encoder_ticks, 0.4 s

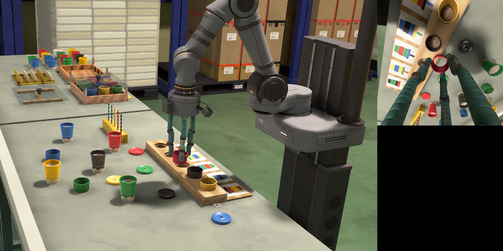R joints -20 32 17 131 -8 35 -2, 476 -1 101, 1 1 -100, 34 94 1, 49. Torso joints 786. Base. Camera 1114 1258 706, -44 -83 -34, -89 45 6
1823,2408,2245,3544,1956,2451,2024,49,786,0,0,2048

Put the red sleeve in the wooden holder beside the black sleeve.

1894,2456,2252,3633,1974,2347,1942,46,786,0,0,2048
